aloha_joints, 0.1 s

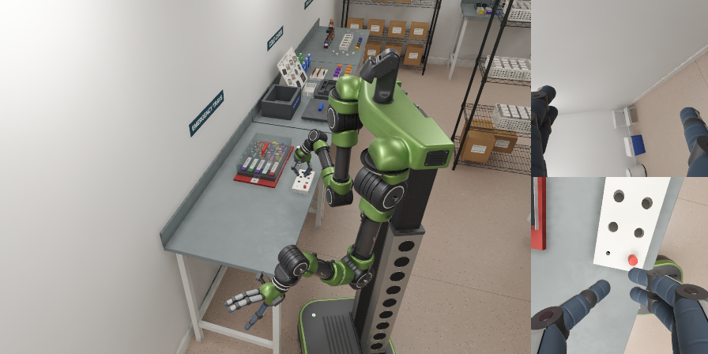R joints 82 -11 125 40 -100 114, 193 -516 123, 1 0 -100, -100 8 -1, 19, tips 0 -19 146, 12 18 146, -12 18 147. L joints 25 0 135 -1 -104 -2, 528 431 318, 86 40 -33, -31 -11 -94, 126, tips 0 75 145, 12 -74 147, -12 -74 147. Torso joints 736. Base. Camera 482 1107 1364, -5 -79 -61, -100 7 -2
[0.435, -0.004, 2.357, -0.018, -1.811, -0.027, 1.00, 0.000, 0.075, 0.145, 0.012, -0.074, 0.147, -0.012, -0.074, 0.147, 1.437, -0.197, 2.179, 0.704, -1.752, 1.998, 0.15, 0.000, -0.019, 0.146, 0.012, 0.018, 0.146, -0.012, 0.018, 0.147, 0.736, 0.000, 0.000, 0.000]

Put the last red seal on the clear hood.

[0.434, -0.004, 2.357, -0.018, -1.811, -0.027, 1.00, 0.000, 0.075, 0.145, 0.012, -0.074, 0.147, -0.012, -0.074, 0.147, 1.488, -0.231, 2.111, 0.694, -1.703, 1.900, 0.15, 0.000, -0.018, 0.145, 0.012, 0.018, 0.147, -0.012, 0.018, 0.146, 0.736, 0.000, 0.000, 0.000]
